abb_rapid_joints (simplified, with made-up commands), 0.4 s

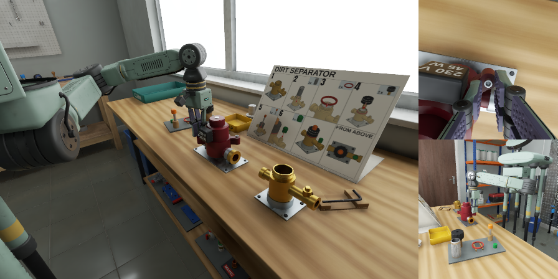R joints -55 96 77 118 78 99 118, 640 -33 94, 0 0 -100, 6 100 0, 15. Torso joints 614. Base. Camera 178 -501 390, 65 61 -45, 65 -75 -7
MoveAbsJ [-55.2,96.3,76.8,118.3,77.8,98.5,118.4], v10, fine, tool0;
g_MoveTo 14.9;
Set_torso [613.7];
Set_base [0.0,0.0,0.0];

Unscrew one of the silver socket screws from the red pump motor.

MoveAbsJ [-54.7,95.4,76.2,118.1,78.4,99.6,130.9], v10, fine, tool0;
g_MoveTo 8.0;
Set_base [-0.1,0.0,0.0];
